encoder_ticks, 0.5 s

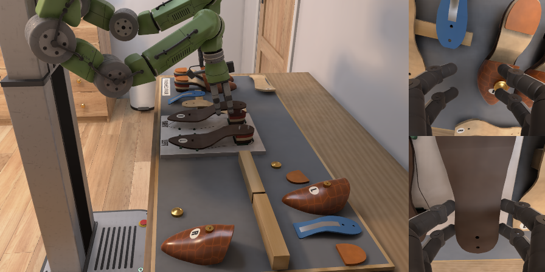R joints -23 -29 66 79 126 133 63, 440 -63 83, 19 0 -98, 0 100 0, 53, tips 19 -33 146, 18 36 146, -18 35 146, -18 -36 146. L joints 0 -38 90 64 65 -154 -15, 423 201 125, 0 0 -100, -19 98 0, 51, tips 19 34 147, 18 -33 147, -18 -33 147, -18 34 147. Torso joints 703. Base. Camera 281 -1136 565, 8 87 -48, 100 -9 1
1782,1713,2804,2944,3486,3563,2764,53,19,-33,146,18,36,146,-18,35,146,-18,-36,146,2053,1611,3067,2775,2786,300,1883,51,19,34,147,18,-33,147,-18,-33,147,-18,34,147,703,0,0,2048

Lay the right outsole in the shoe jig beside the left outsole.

1783,1720,2781,2947,3499,3542,2783,38,19,-20,143,18,15,142,-18,14,142,-18,-14,142,2053,1611,3067,2775,2786,300,1883,51,19,34,147,18,-34,147,-18,-34,147,-18,33,147,703,0,0,2048
